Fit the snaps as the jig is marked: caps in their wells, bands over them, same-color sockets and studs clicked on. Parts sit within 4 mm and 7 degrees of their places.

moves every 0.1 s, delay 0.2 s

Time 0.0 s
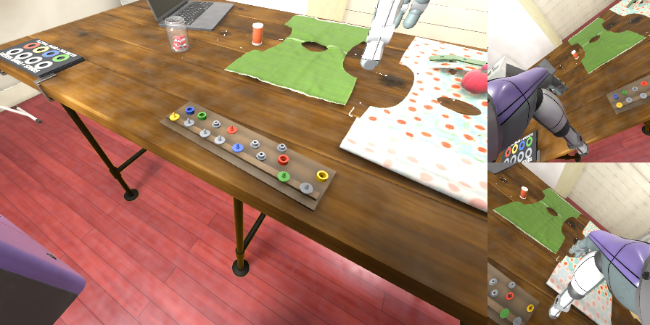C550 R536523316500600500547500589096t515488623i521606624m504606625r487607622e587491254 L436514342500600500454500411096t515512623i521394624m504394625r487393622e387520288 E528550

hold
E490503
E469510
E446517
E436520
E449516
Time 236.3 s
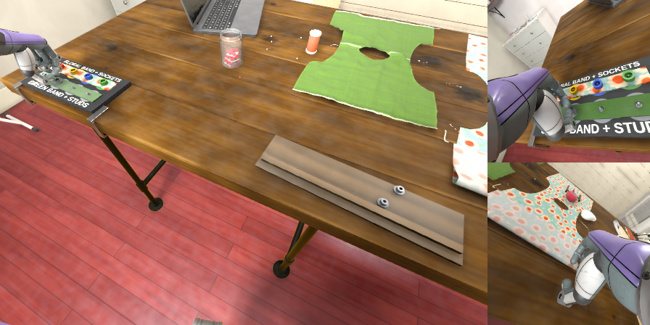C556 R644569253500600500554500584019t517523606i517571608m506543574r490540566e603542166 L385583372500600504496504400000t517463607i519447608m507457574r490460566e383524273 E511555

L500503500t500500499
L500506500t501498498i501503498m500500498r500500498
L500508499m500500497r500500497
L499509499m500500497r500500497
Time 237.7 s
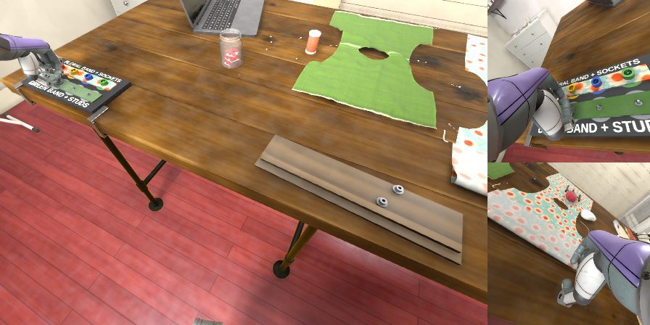C555 R644569253500600500554500584019t517523606i517571608m506543574r490540566e603542167 L384585373501600505496505400000t517460605i519449606m507456567r490459560e382525274 E511555

L503485499500501501500t500510501i498488501m500500502r500501505
L515482493500505500500m500500502
L529482487500510500500m500500502
L540488482500514500500m500500502
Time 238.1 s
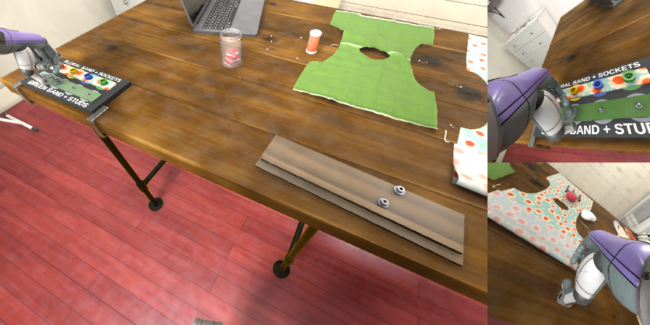C556 R644569253500600500554500584019t517523606i517571608m506543574r490540566e604542166 L385582372500600504495504400004t517467607i518439608m506456571r490460565e383524273 E511555

L547494479500516500500m500500502
L548497478500517500500m500500502
L548499478500517500500
L548500478499516499500
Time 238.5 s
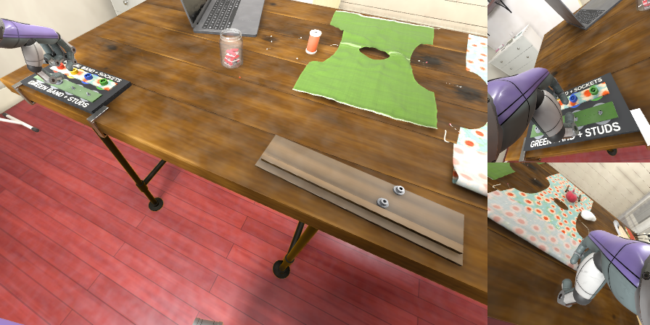C556 R644569253500600500554500584019t517523606i517571608m506543574r490540566e604542166 L401577365500600504477504403009t517470606i518436608m506457573r490460566e380525268 E511555

Re501500500 L550501477499517499500e500497500
L549501478499517499500e501495502
L549500478500517499500
L549501478500517500500
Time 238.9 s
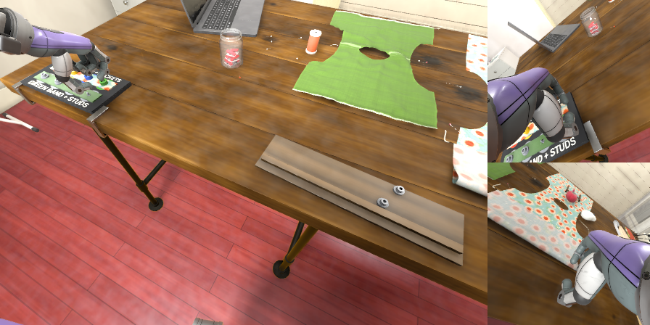C556 R644569253500600500554500584019t517523606i517571608m506543574r490540566e604542166 L422577355501600504453504412009t517470606i518436608m506457574r490460566e379525266 E511555

L548500478500517500500
L549500478499517499500
L549500478499517499500e509493516
L549500478500517500500e511489519
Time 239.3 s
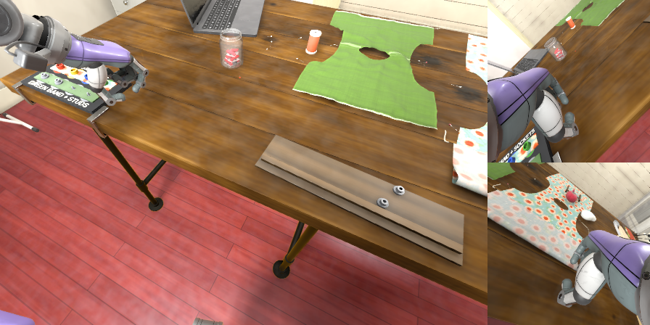C556 R644569253500600500554500584019t517523606i517571608m506543574r490540566e604542166 L441577347501600504435504424009t517470606i518436608m506457574r490460566e380523269 E511555

L549500478500517500500
L549500478499516499500
L549500478499516499500
L548500478500516500500
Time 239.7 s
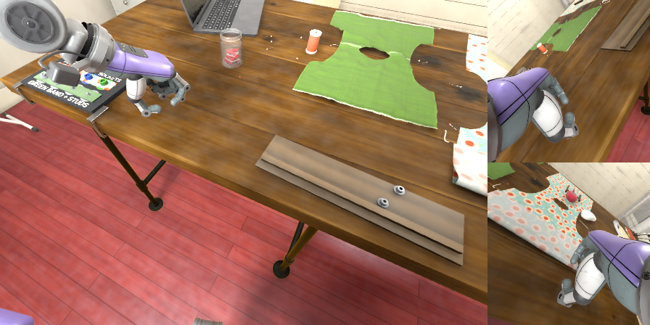C556 R644569253500600500554500584019t517523606i517571608m506543574r490540566e604542166 L465576336502600503416503446009t517470606i518436608m506457574r490460566e385519277 E511555

L549500477500517500500e527488529
L548500479500517499500
L547500479500517499500
L548500478500516500500
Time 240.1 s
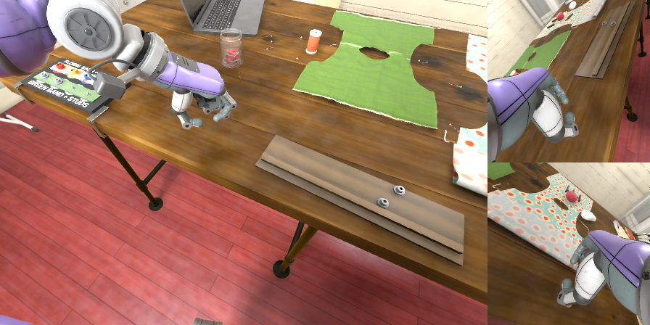C556 R644569253501600500554500584019t517523606i517571608m506543574r490540566e604542166 L486576326503600501405503469009t517470606i518436608m506457574r490460566e395515290 E511555

L549500478500516500500e539494527
L549500478500517499500e543496525
L549500478500517499500e546499523
L549500478500516500500e546500520
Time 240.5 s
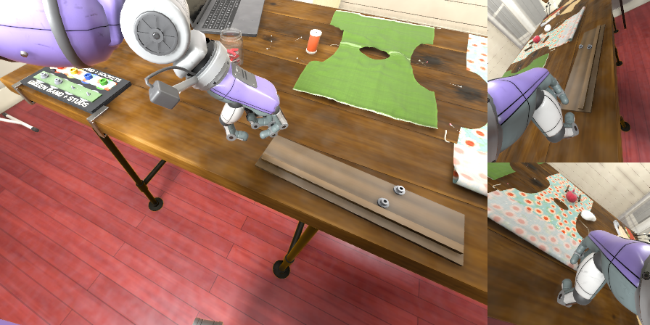C556 R644569253501600500554500584019t517523606i517571608m506543574r490540566e604542166 L507576317503600501400503493009t517470606i518436608m506457574r490460566e411513302 E511555

L548500478500516500500e548503517
L549500477500517499500e550506514
L548500479500516499500
L549502478500517500500
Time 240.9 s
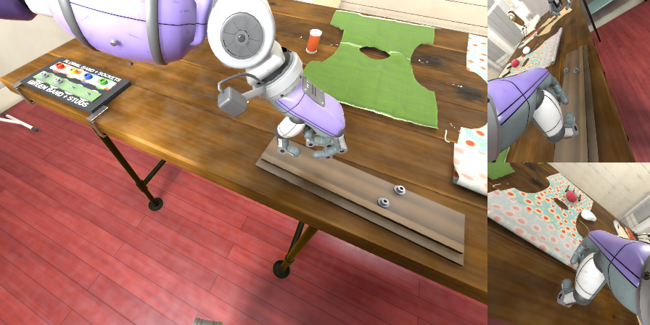C556 R644569253501600500554500584019t517523606i517571608m506543574r490540566e604542166 L529576307503600500402503519009t517470606i518436608m506457574r490460566e432513311 E511555

L548504479500516500500
L542510481500514499500e549515499
Re500503501 L534516484500512499500
L521517490500507499500
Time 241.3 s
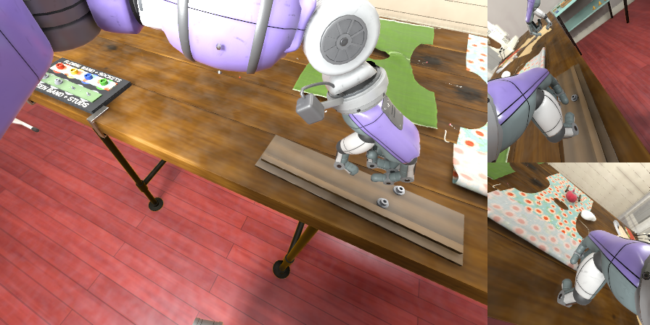C556 R644569253501600500554500584019t517523606i517571608m506543574r490540566e603542166 L550577298502600499410503543009t517470606i518436608m506457574r490460566e455518314 E511555

L509516496500503500500
L502508500
hold
hold
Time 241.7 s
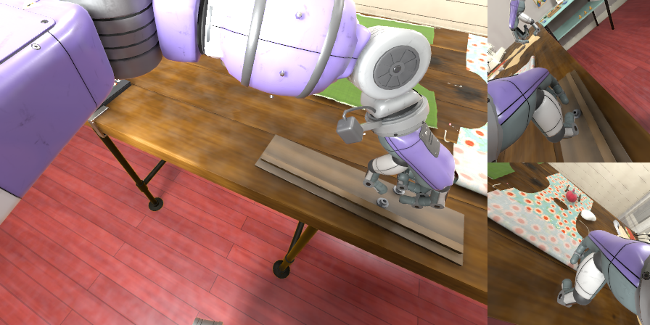C556 R644569253500600500554500584019t517523606i517571608m506543574r490540566e603543167 L560584293503600498415503553009t517470606i518436608m506457574r490460566e467525313 E511555

hold
L497503499
L495505498
L497507498
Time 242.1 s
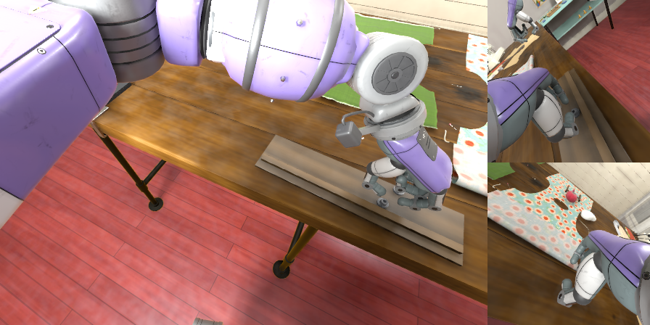C556 R644569253500600500554500584019t517523606i517571608m506543574r490540566e604543167 L560585293503600498415503553009t517470606i518436608m506457574r490460566e467525313 E511555

L499508499
L500507500
L500505501
hold
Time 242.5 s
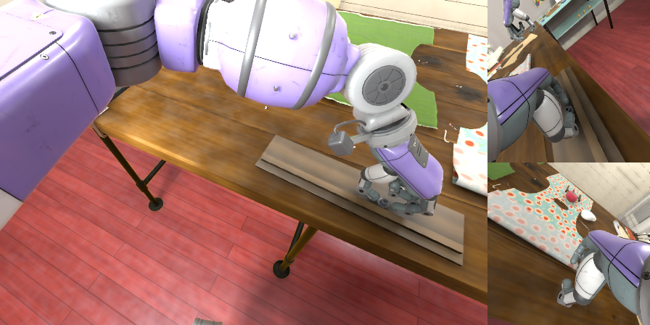C556 R644569253500600500554500584019t517523606i517571608m506543574r490540566e603543167 L559588292503600498415503553009t517470606i518436608m506457574r490460566e466527313 E511555

L500501500
Lt500497500i500503500
Lt500495500i500505500
hold
Li500505500
